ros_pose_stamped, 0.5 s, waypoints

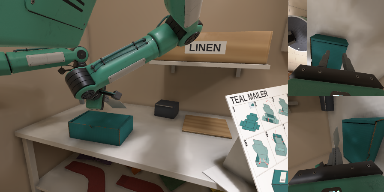R 507 -68 182, 87 -14 -47, -47 6 -88, 0. L 616 54 144, -2 -8 -100, 96 -28 0, 40. Base. Camera -162 -215 377, 97 -1 -26, -1 -100 2
right_pose: {position: {x: 0.5073, y: -0.0679, z: 0.1821}, orientation: {x: -0.562, y: 0.647, z: -0.394, w: 0.331}}
right_gripper: {position: 0.0002}
left_pose: {position: {x: 0.6156, y: 0.0537, z: 0.1438}, orientation: {x: 0.798, y: 0.601, z: -0.032, w: 0.026}}
left_gripper: {position: 0.0398}
base: {forward: 0.0000, left: 0.0000, turn_left: 0.000}

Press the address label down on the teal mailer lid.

right_pose: {position: {x: 0.5190, y: -0.0481, z: 0.1721}, orientation: {x: -0.572, y: 0.634, z: -0.393, w: 0.341}}
right_gripper: {position: 0.0000}
left_pose: {position: {x: 0.6154, y: 0.0537, z: 0.1434}, orientation: {x: 0.798, y: 0.601, z: -0.032, w: 0.026}}
base: {forward: 0.0001, left: 0.0001, turn_left: 0.000}
